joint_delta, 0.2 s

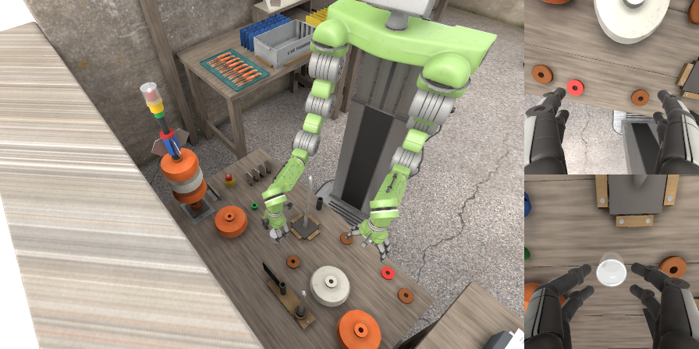R joints -13 8 28 60 140 118 74, 532 -97 77, 1 0 -100, 19 98 0, 56, tips 18 -36 147, 18 36 146, -18 36 147, -18 -36 146. L joints 8 -36 64 81 54 -140 136, 389 243 158, 0 0 -100, 0 -100 0, 126, tips 18 74 147, 18 -74 147, -18 -74 147, -18 74 147. Torso joints 626. Base. Camera 1007 325 1235, -45 -45 -77, -65 75 -6

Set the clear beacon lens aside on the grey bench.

R503514473486526461514487t500509499i500492500m500492500r500508500
